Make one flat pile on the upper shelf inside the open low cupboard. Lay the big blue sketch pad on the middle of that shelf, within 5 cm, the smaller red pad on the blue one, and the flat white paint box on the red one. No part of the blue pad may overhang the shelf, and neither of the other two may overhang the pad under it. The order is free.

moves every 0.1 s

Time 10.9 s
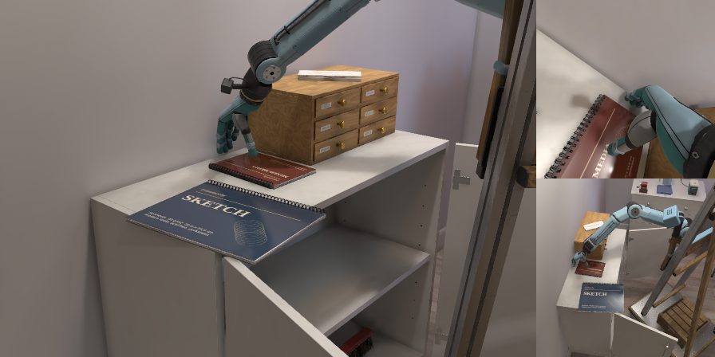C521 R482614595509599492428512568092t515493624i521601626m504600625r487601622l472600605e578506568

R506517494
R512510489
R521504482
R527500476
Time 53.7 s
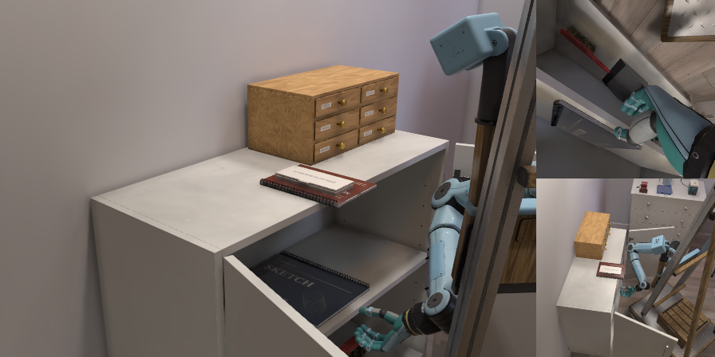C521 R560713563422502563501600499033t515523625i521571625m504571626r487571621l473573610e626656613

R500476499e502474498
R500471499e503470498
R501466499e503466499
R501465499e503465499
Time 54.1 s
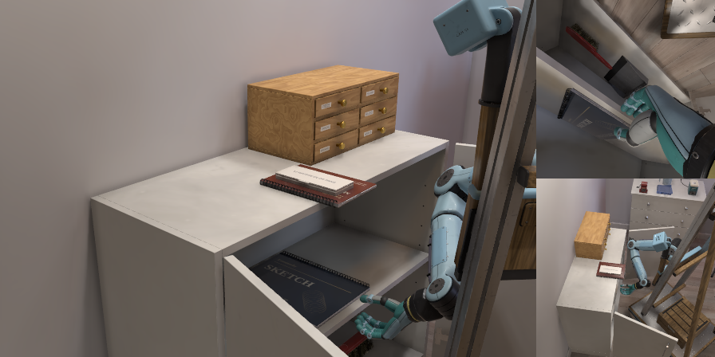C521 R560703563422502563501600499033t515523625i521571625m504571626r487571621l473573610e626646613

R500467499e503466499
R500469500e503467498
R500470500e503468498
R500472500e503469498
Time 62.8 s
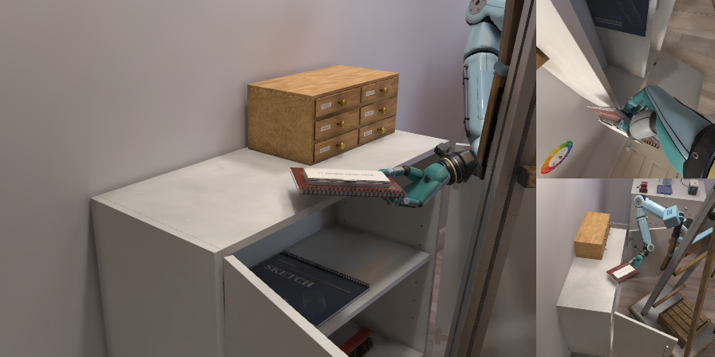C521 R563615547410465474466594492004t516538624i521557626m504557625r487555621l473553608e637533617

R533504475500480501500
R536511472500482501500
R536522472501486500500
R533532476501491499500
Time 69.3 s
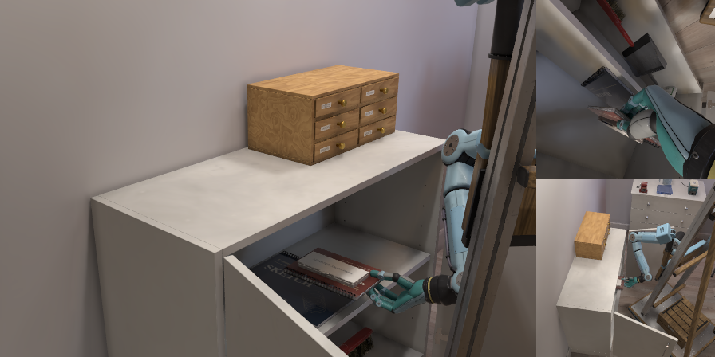C521 R566689570417472548477596517004t516538624i521557626m504557626r488555621l473553608e629621613

R500524499e498530503
R500525499e498530503
R500524499e498530503
R500525499e498530503
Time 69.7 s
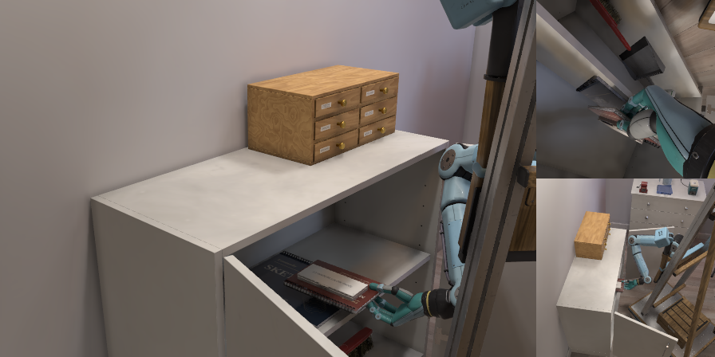C521 R566697569417472548477596517004t516538624i521557626m504557626r488555621l473553608e628631614

R500524499e498530503
R500525499e498530503
R500523499e498529503
R500519499e498526504
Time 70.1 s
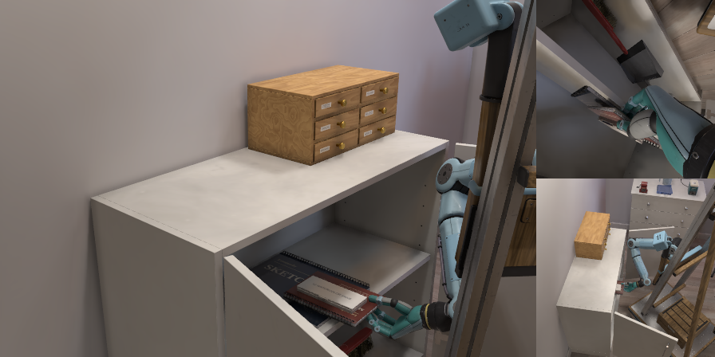C521 R566706569417472548477596517004t516538624i521557626m504557626r488555621l473553608e627641614

R500513499e498520504
R500507499
hold
hold
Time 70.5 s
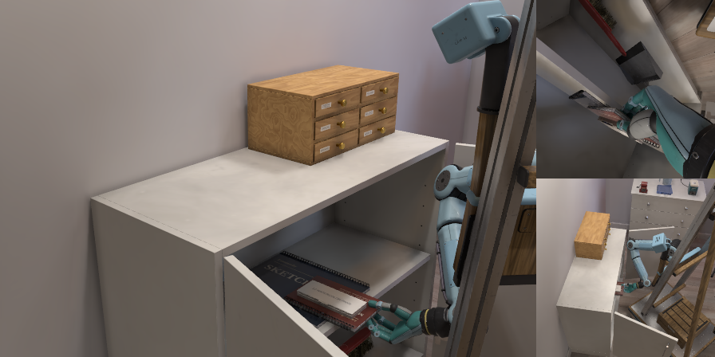C521 R566708569417472548477596517004t515538624i521557626m504557626r488555621l473553608e627646615

hold
Rt501528487i498481492m501492497r501495498
Rt500511496i499492497m500497499r500498499
Rt501500500i502500500m499500500r500501500
Rt501500500i504501500m500501500l500501500
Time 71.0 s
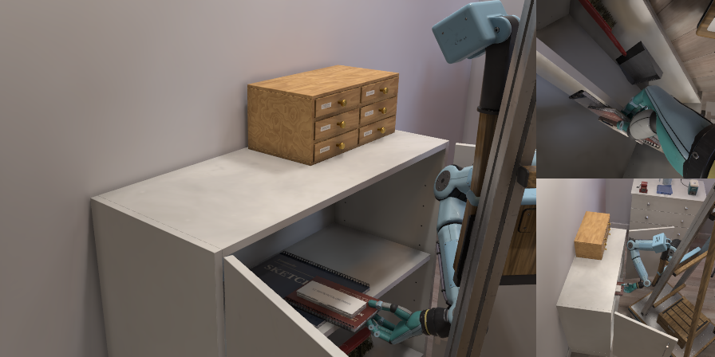C521 R566708569417472548477596517006t515536624i520557626m504557626r488556621l473553608e627646615

R501500500500500500500t500500499r500501500l500502500
Ri500501500m500501500r500501500l500502500
Rt500499500i500503500m500503500r500503500l500503500
Rt500495500i500507500m500506500r500507500l500507500
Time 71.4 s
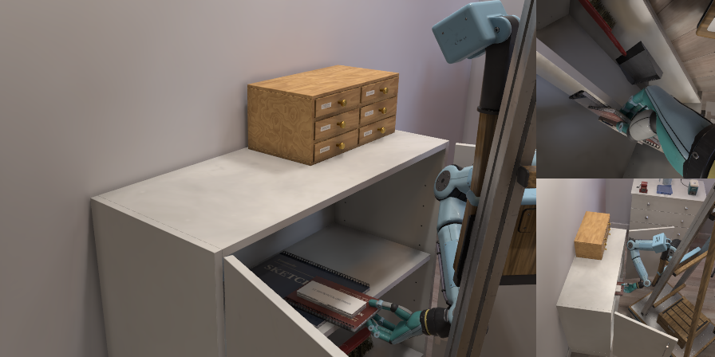C521 R566708569417472548477596517010t515534624i521559626m504559626r488557621l473556608e627646615

Rt500491500i500508499m500508499r500510501l499511501
Rt500489500i500509500m500510500r500511501l498514501
Rt500489500i500510500m500510500r500511500l499514501
Rm500507500r500508500l500510500
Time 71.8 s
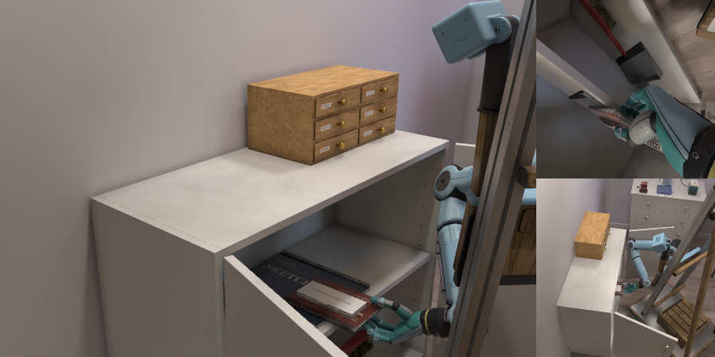C521 R566708569417472548477596517033t515523624i521571626m504571626r488570622l472571610e627646615

hold
hold
R500499499
R503499496499500499500
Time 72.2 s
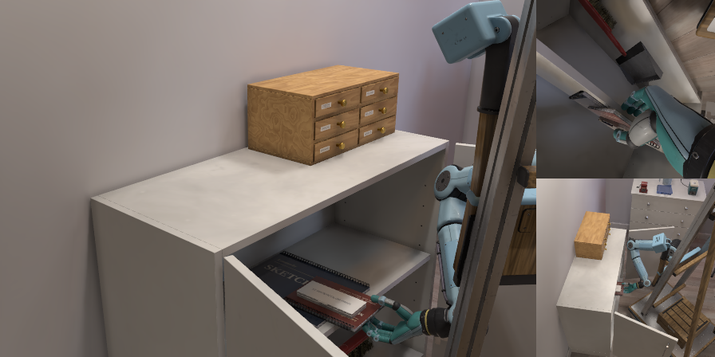C521 R566708569417472548477596517040t515519624i521574626m504574625r488575622l472576609e627646615

R508499492498499497500
R515499486496499494500
R519500480494498492500
R513502476493498489500
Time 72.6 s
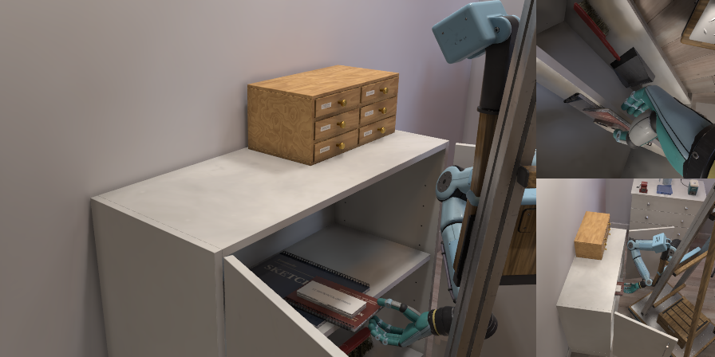C521 R570709564415480548484598512040t515519624i521574626m504574625r488575622l472576609e628647615

R503504474492498488500e495503497
R494506474491498487500e490502496
R489507475491498486500
R486506483492499488500
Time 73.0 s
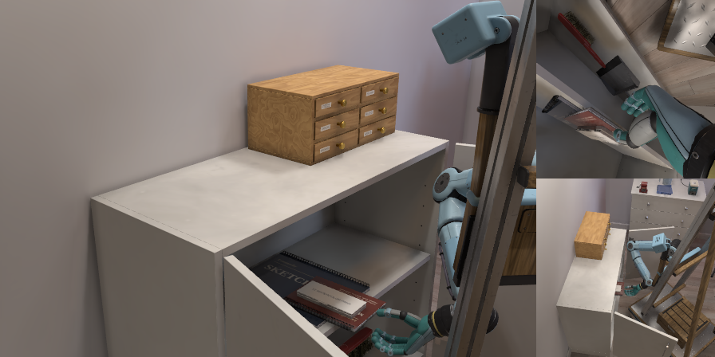C521 R568712556412498548498600501040t515519624i521574626m504574625r488575622l472576609e626648614

R483504493494502492500
R479502505496505495500
R475501514498507498500
R472499520499508499500
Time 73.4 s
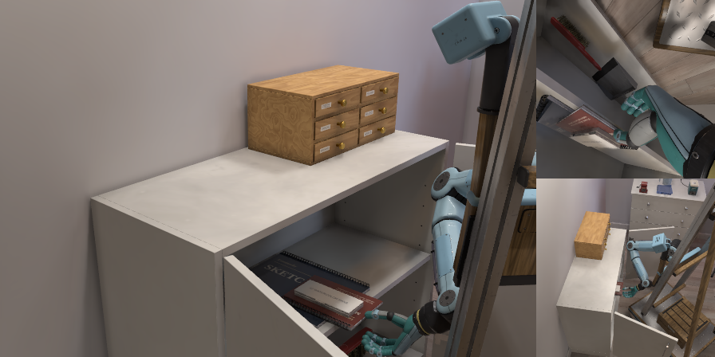C521 R562713558415505552504600497041t515519624i521574626m504574625r488575622l472576609e625648614

R471499522500509500500e496497500
R471499523500510500500e495497499
R471499523500510500500t500501501
R471499523500510500500
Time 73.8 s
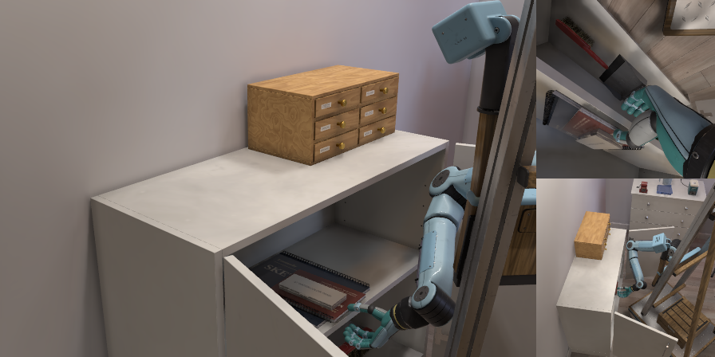C521 R552713566421505561504600496041t515519624i521574626m504574625r488575622l472576609e624647613

R472499522500509500500
R476499519500508500500t500501500
R481499515500506500500
R488499509500504500500
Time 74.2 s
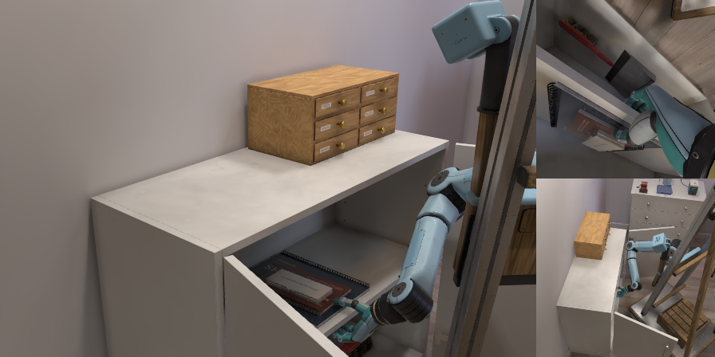C521 R545713572427505568503600496040t515519625i521574626m504574625r488575622l472576609e622648612

hold
hold
hold
R504499496500498500500m500501500r500501500l500501500
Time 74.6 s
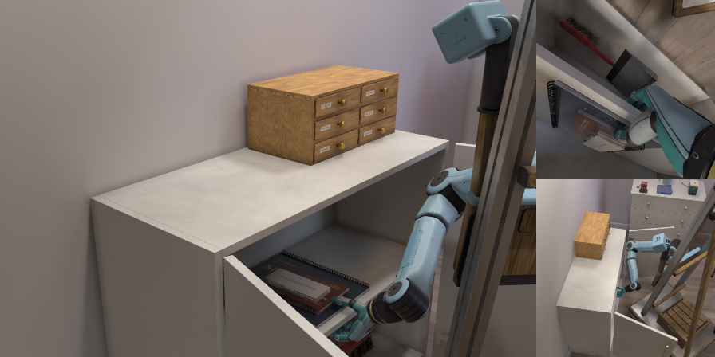C521 R544713573428505569503600496040t515519625i521574626m504574625r488575622l472576609e622648612

R510499492500496500500t501496500i500504500m500505500r500504500l500505500
R522498483500492500500t501492499i500508500m500508500r500508500l501506500
R533498474500488500500t500489500i500510500m500510500r500510500l500510500
R543497465500484500500t500489500i500511500m500510500r500511500l501507500e506495506
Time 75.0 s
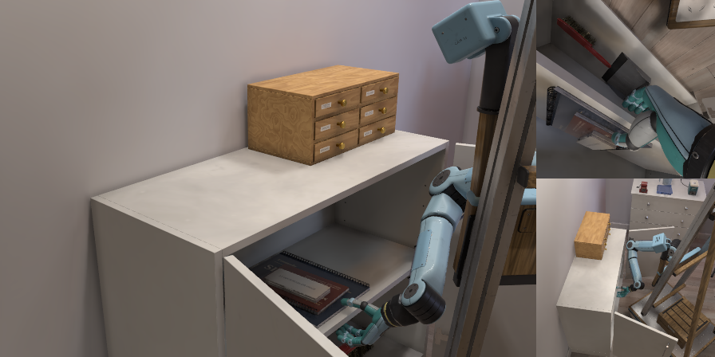C521 R551713567421505562503600496059t515510625i521584626m504584625r488584622l472586610e624647613

R549495460500481500500t500489500i500511500m500511500r500511500l500507499e503493505
R549494461500481500500t500491500i500509500m500509500r500509500l500507498e501493504
R545494465500482500500l499507498
R535495473500486500500l500504498
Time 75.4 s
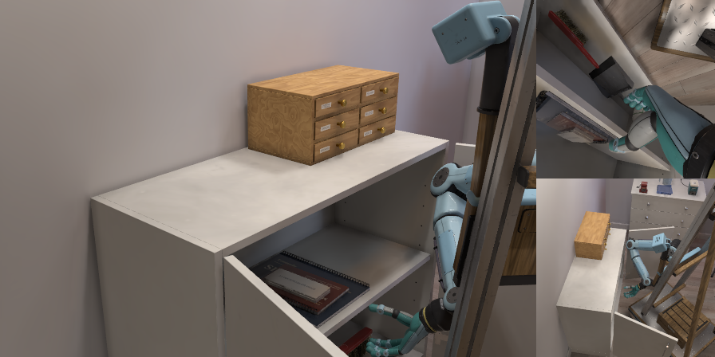C521 R566711554410505543504600497079t515500625i521594626m504594625r488595622l472594607e624645615

R524496481501490500500
R513497489501494500500
Rl500499501
R502499498
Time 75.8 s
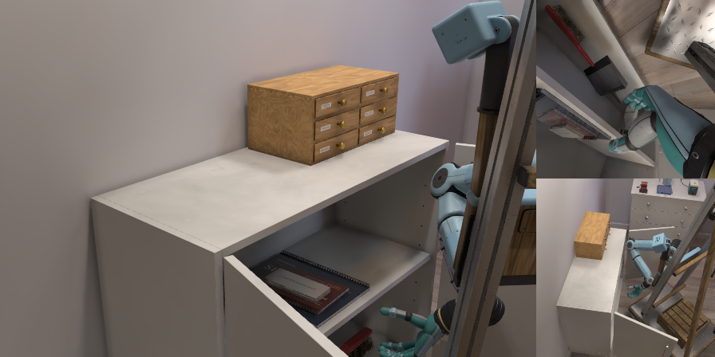C521 R571711550407505537504600498080t515499625i521594626m504594625r488595622l472595607e624645615

Rl500500501
Rl500501500
hold
hold
hold
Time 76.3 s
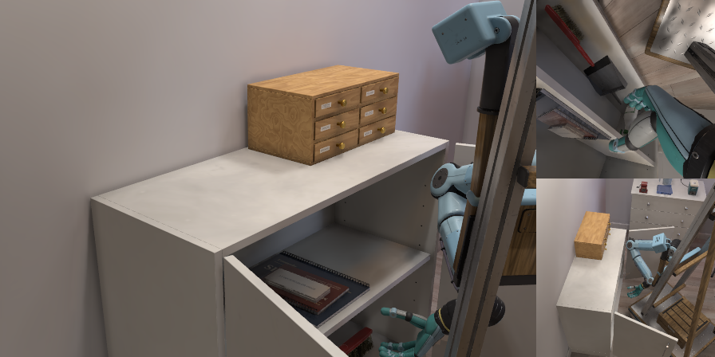C521 R571711550407505537504600498080t515499625i521594626m504594625r488595622l472595607e624645615

hold
hold
hold
hold
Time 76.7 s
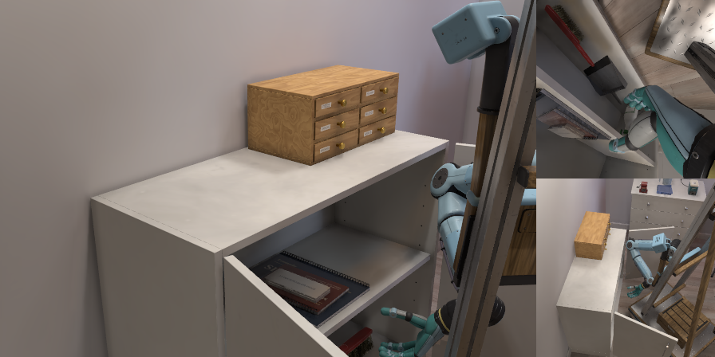C521 R571711550407505537504600498080t515499625i521594626m504594625r488595622l472596607e624645615

hold
hold
hold
hold
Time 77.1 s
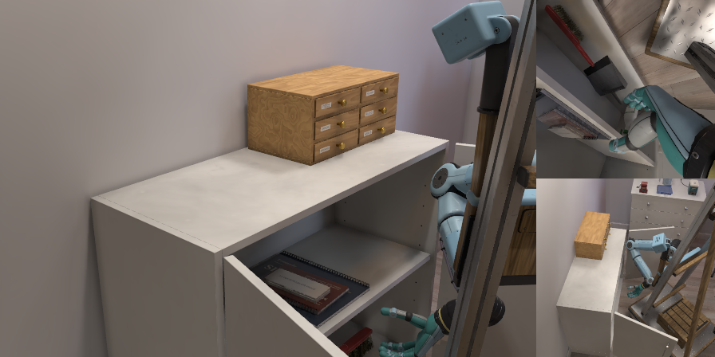C521 R571711550407505537504600498080t515499625i521594626m504594625r488595622l472596607e624645615

done
